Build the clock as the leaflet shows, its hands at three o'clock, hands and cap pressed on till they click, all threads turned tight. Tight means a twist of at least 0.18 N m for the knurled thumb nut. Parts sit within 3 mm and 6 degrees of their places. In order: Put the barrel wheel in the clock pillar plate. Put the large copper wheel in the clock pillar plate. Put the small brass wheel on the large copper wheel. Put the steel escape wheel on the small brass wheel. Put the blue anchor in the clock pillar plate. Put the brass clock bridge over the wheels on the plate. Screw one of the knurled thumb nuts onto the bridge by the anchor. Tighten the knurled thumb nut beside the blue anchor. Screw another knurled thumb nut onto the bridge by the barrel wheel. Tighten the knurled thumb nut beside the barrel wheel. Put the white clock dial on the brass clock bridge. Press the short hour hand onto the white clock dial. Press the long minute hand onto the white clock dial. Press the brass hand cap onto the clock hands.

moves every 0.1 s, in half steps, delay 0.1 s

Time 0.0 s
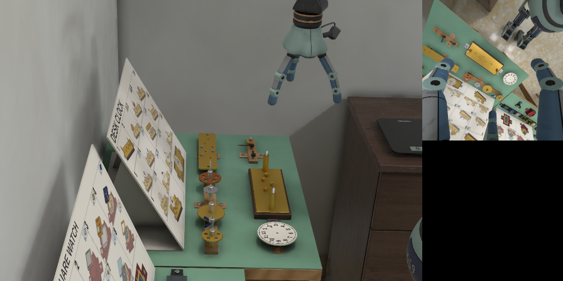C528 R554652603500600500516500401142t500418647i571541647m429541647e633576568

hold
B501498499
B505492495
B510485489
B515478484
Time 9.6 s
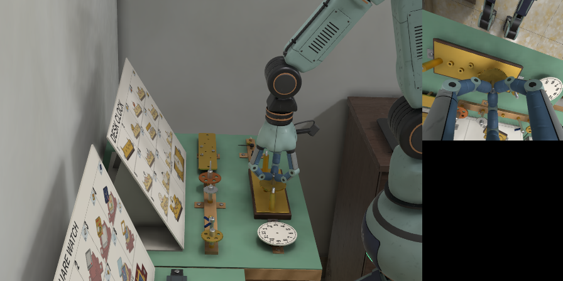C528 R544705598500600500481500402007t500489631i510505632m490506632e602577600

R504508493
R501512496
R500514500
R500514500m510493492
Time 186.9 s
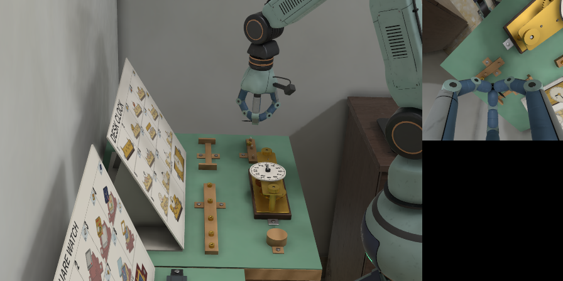C528 R537696652499600501407500463006t500489633i510505633m491506633e592580608

R509498400499504499500
R510498399499506499500
R510498396
R508500398499504501500
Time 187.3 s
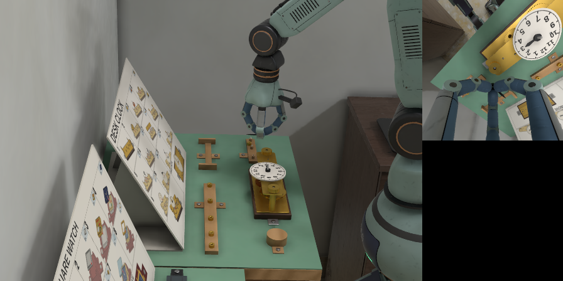C528 R539695630500600501406501467006t500489633i510505633m491506633e600577601

R509500403499504501500
R506500422497504500500
R505504443497504500500
R501514466497504500500
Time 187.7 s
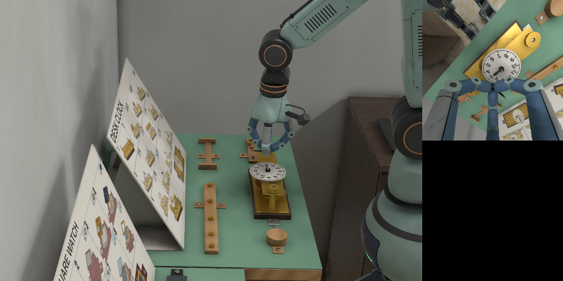C528 R541695610500600501405500470006t500489633i510505633m491506633e607576599

R502522483499504499500
R501518493
hold
hold
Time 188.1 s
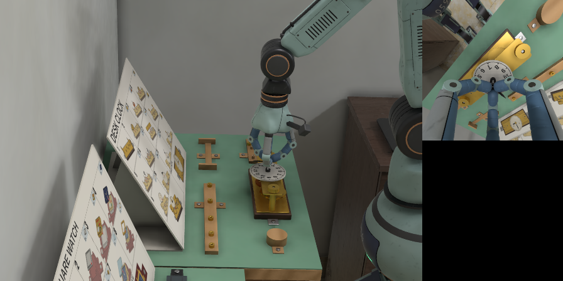C528 R541698605500600500404500472006t500489633i510505633m491506633e605576600

hold
Rt500513490i482491485m516490486
Rt500516487i478489479m520487480
Rt500517486i477488478m521487479
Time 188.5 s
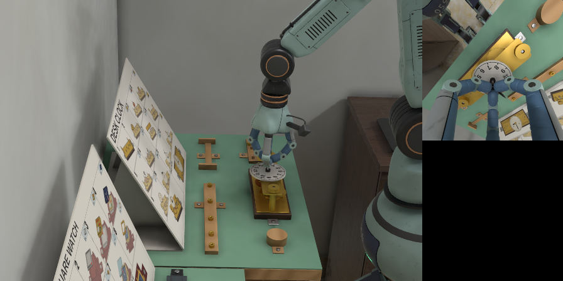C528 R541698605500600500404500472006t500489633i510505633m491506633e605576600

Ri476488477m521486478
Rt500518485i476488476m522486478
hold
hold
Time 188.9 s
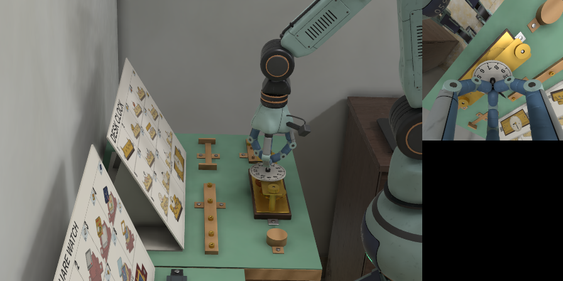C528 R541698605500600500404500472006t500489633i510506633m491506633e605576600

R500504500
R499506501500498500500
R500510500
R500514500
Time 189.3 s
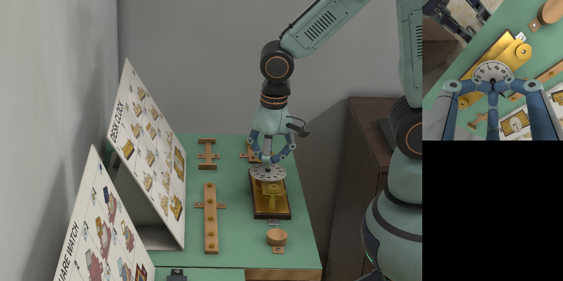C528 R541699605500600500404500471006t500490633i510506633m491506633e604576600

R500516500
R500514500
R500514500
R500514500
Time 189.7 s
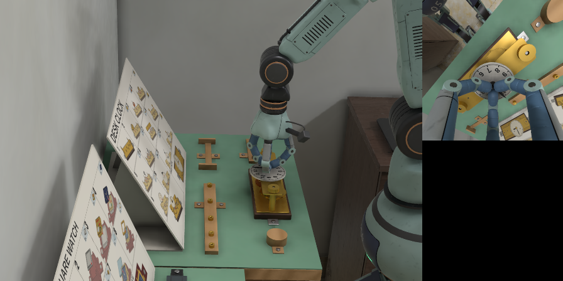C528 R541702605500600500404500471006t500490633i510506633m491506633e602577600

R500514500
R500512500i477487477m522486477
R500506500
R500502500
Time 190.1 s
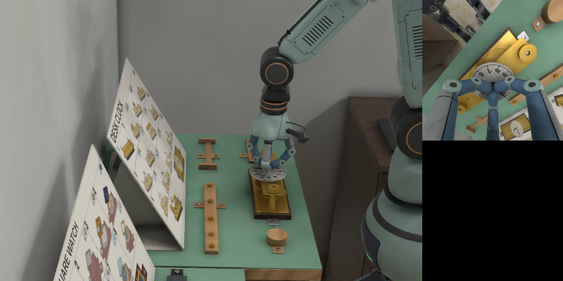C528 R541702605500600500404500471006t500490633i510506633m491506633e601577600

R500498500
R500494500
hold
hold
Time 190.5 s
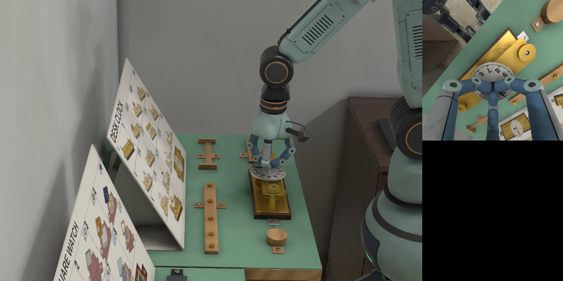C528 R541702605500600500404500471006t500490633i510506633m491506633e602577600

hold
R500504500
R500506500
hold
hold
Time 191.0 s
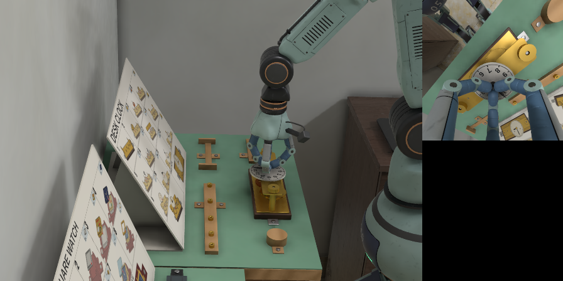C528 R541702605500600500404500471006t500490633i510506633m491506633e602577600

Rt500514489i481489483m518489483
Rt500505496i493496495m507496495
Rt500499500i501500500m499500500
Rt500497500i503502500m497502500
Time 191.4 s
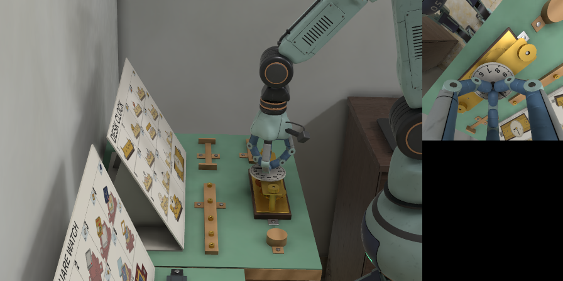C528 R541702605500600500404500471006t500490633i510506633m492506633e601577600

Rt500494500i505503500m495503500
Rt500493500i506504500m493504500
Ri504502500m495502500
hold
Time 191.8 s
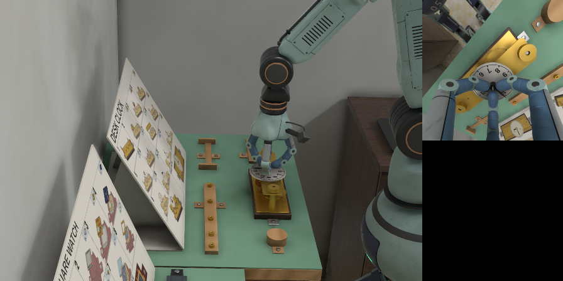C528 R541702605500600500404500471016t500484633i514508633m487508633e601577600

hold
R500490500
R500480500500498500500
R501470501500492500500
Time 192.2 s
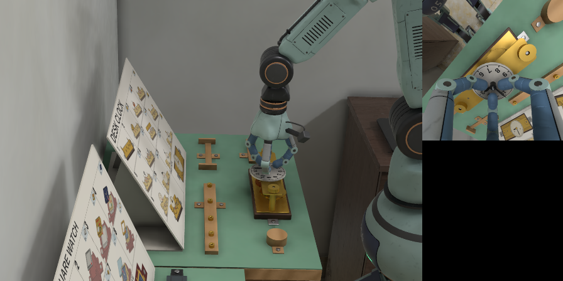C528 R541702605500600500404500471021t500482633i516509633m484509633e602577600

R500468506500484500500
R497476519500474500500
R495488536500466500500
R495496560500464500500
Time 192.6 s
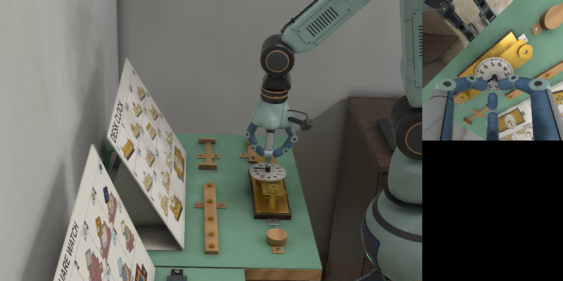C528 R541695607500600500408500460021t500482633i516509633m484509633e607576600

R490500583500464500500
R490502595500464500500
R490504604501462501500
R492502602501464501500i499500500
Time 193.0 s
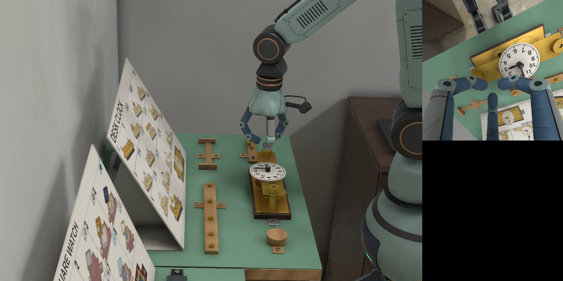C528 R539695624500600499423499436021t500482633i516509633m484509633e602577600

R490502604503464500500
R489502605503462500500
R489504605503462500500
R490506595503464500500
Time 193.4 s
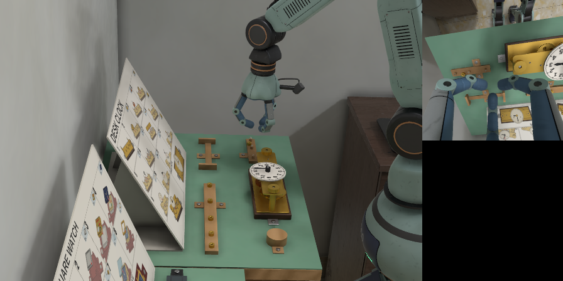C528 R537695646500600499443499418020t500482633i516509633m484509633e593579606

R490512583503464500500
R492530566501464501500
R496546550501464501500
R497548527503472500500
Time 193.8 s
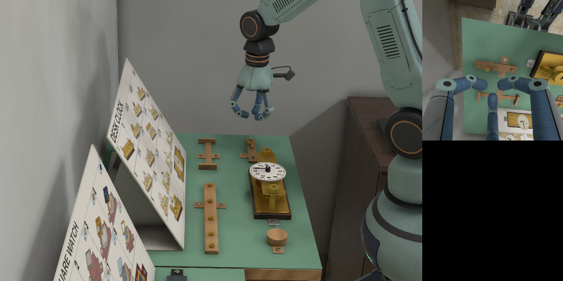C528 R535699664500600499468499405020t500482633i516509633m484509633e585584616

R498540509501480499500
R500522500500488500500
R500506500
hold
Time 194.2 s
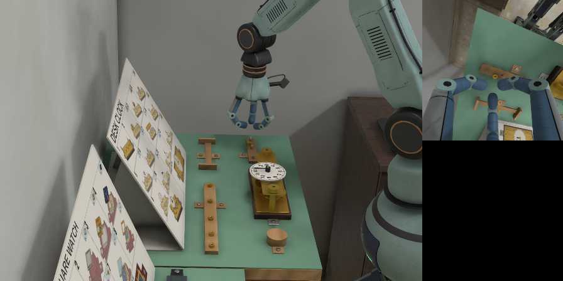C528 R535707668500600499484500401020t500482633i516509633m484509633e580587621

hold
Rt500508507i496498503m504497503
Rt500514501
Rt500520491i497498503m503498503
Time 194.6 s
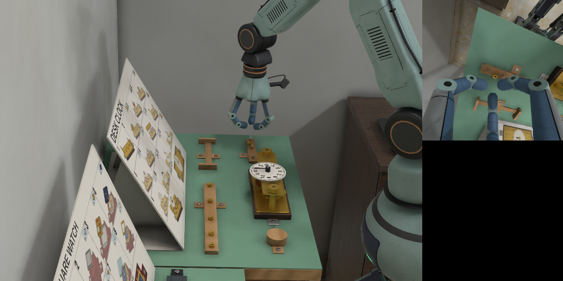C528 R535707668500600500484500401019t500483635i515509634m485509634e580587621

Rt500521487i501500504m499501504
Rt500520485i503501505m497502505
Rt500518484i503502505m497502505
Rt500516482i504503505m496502505
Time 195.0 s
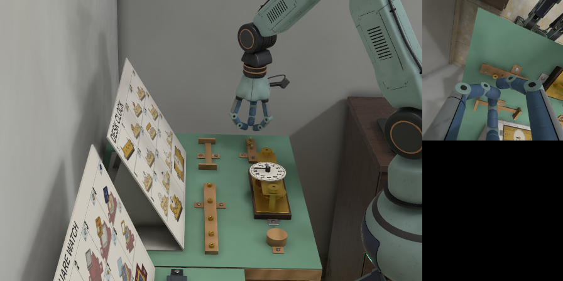C528 R535707668500600500484500401012t500509624i514508639m486508639e580587621

Rt500514483i504503504m496502504
Ri505503504m495503504
hold
Rt500501499i502501502
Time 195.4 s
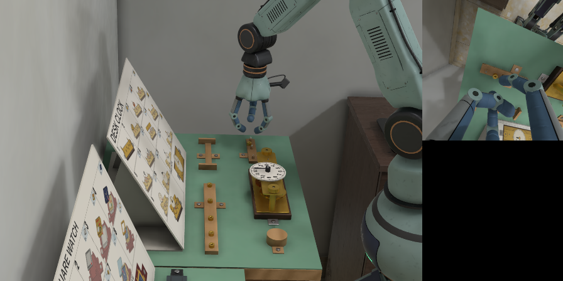C528 R535707668500600500484500401032t500527604i519511645m481511645e580587621

hold
R500502500503500500500t500500499
R501504499514500496500t500500499
R500504497525500496500t500500501
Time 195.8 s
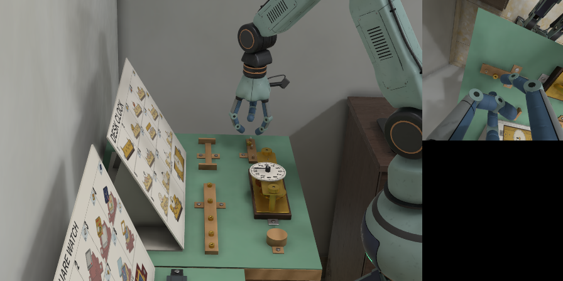C528 R535707668500600501484501401036t500528602i521512647m479512646e580587621

R500504494531500495500t500500501
R500506494532500494500
R498508496534500495500
R498508496534500495500
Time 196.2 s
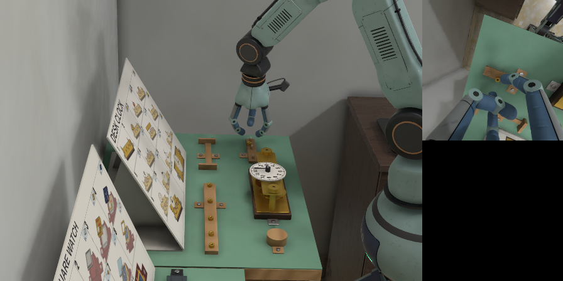C528 R535708668504598521485522404036t500529602i521512647m479512646e581586616

R500506494534500495500
R498506496532500494500t500500499
R500508497532500494500t500499500
R498508496534500495500t500500501
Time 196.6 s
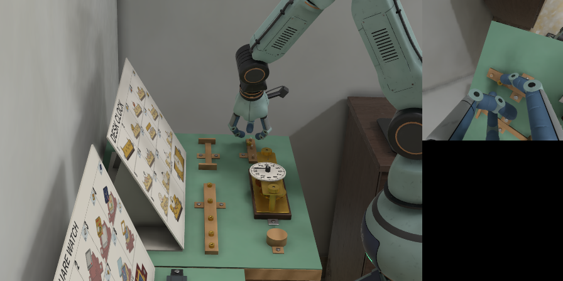C528 R535710667507590544487545411036t500529602i521512647m479512646e578586612

R498508496532500497500t500500501
R497508497530500497500
R499510499520500499500
R499512499t500500499
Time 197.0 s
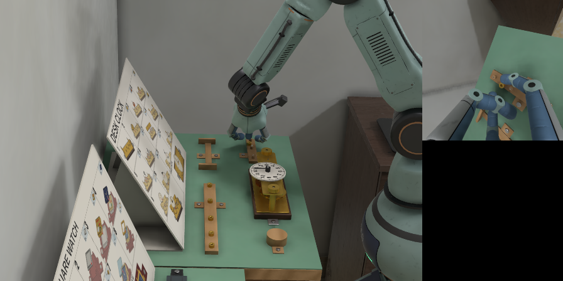C528 R535711667510577564489564424036t500528603i521512647m479512646e572590610

R500514500
R500514500
R500512500
R500508500
